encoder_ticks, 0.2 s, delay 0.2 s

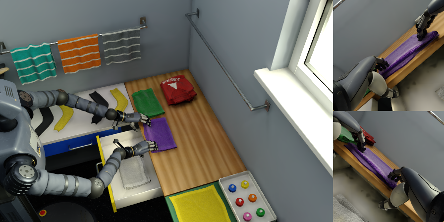R joints 50 3 -87 57 -21 -42 94, 663 78 803, 47 12 -87, 85 21 49, 80, tips 15 -1 124, 21 94 126, 4 94 125, -12 95 122, -28 96 107. L joints 39 41 -63 69 -19 -10 82, 680 262 803, 47 -12 -88, -85 21 -48, 80, tips 15 1 125, 21 -94 126, 4 -94 126, -12 -95 122, -28 -93 107. Torso joints 750. Base. Camera 400 -1091 2397, 21 66 -73, 95 -31 -1
2619,2078,1060,2692,1804,1573,3116,80,15,-1,124,21,94,126,4,94,125,-12,95,122,-28,96,107,2486,2510,1329,2827,1827,1931,2983,80,15,1,125,21,-94,126,4,-94,126,-12,-95,122,-28,-93,107,750,0,0,2048

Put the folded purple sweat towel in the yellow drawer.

2616,2074,1061,2682,1798,1578,3121,80,15,-1,124,21,95,126,4,95,125,-12,95,122,-28,95,107,2481,2506,1336,2821,1821,1935,2982,80,15,0,125,21,-94,126,4,-95,125,-12,-95,122,-28,-94,107,750,0,0,2048
